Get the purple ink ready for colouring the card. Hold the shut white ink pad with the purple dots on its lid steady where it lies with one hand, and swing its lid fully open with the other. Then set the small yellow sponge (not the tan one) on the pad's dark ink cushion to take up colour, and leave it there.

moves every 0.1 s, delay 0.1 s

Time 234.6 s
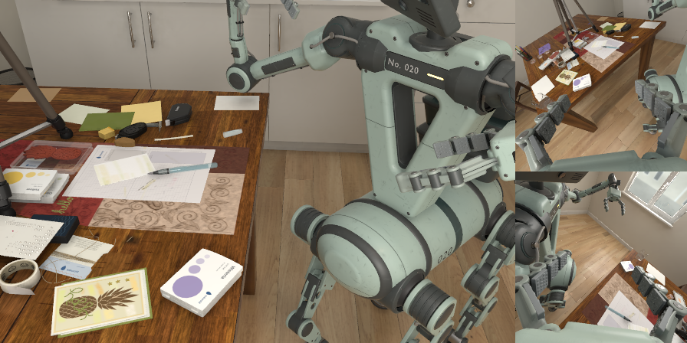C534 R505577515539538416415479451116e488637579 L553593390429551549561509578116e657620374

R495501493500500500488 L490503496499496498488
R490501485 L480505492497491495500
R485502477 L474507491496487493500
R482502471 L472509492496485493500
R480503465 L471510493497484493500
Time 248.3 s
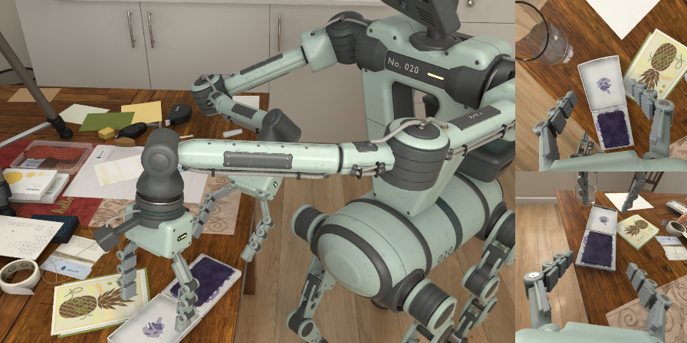C534 R481644415453556432418500557100e468628529 L462640374486597480418500558096e555590392

R481471537501515499500 L524468508494514505500
R476476540502516499500 L526471507494515505500
R472480541502517499500 L526473505495515505500
R470484541502518499500 L527476504496516505500
R470487542502519499500 L527478503496516506500
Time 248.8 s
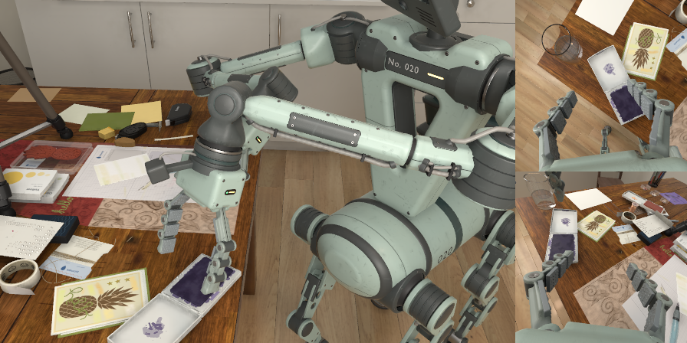C534 R467631437436559450439500579100e466620538 L476624378469592475438500578096e577585375

R470489542502519498460e497481520 L527480502496515506500
R470490541501519498460e497474522 L528481502496515506500
R470492541501519499460e498472524 L529482502497516507500
R471494541502519498460e500479522 L530483501497516507500
R471495540501519498500e502487521 L530485500498516507500
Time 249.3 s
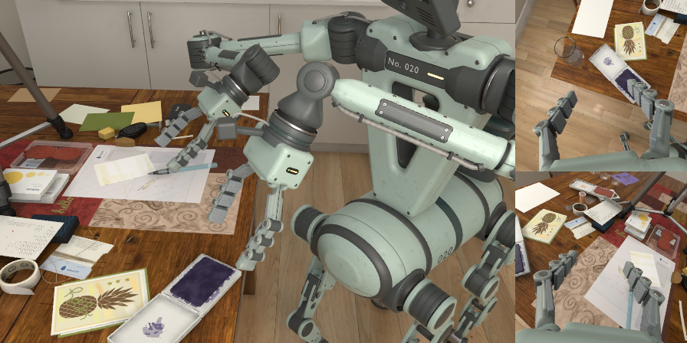C534 R451626460426562476470500595076e465609551 L492614379450584480463500593096e601586366

R472497540501518498500e504485520 L531485500498516507500
R473497541501518498500e505487521 L533486500498515508500e548512495
R473498541500518498500e506492519 L535487500499515508500
R473500541500518498500e506496519 L534490499500515507500
R473501542501518498500e507497518 L531491498500513506500
